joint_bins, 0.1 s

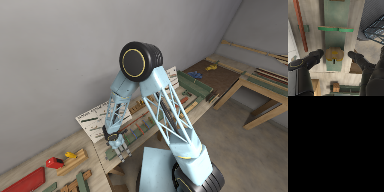R joints -42 42 32 131 -62 24 -98, 222 446 97, 0 0 -100, -70 -72 0, 72, tips 0 -49 176, 30 124 157, 0 46 178, -30 124 157. Torso joints 652. Base. Camera 18 215 951, 66 9 -74, 13 -99 0

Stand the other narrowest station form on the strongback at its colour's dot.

138 122 139 128 139 135 116 120 128 128 128 128 128 128 128 128 128 128 128 128 128 128 128 128
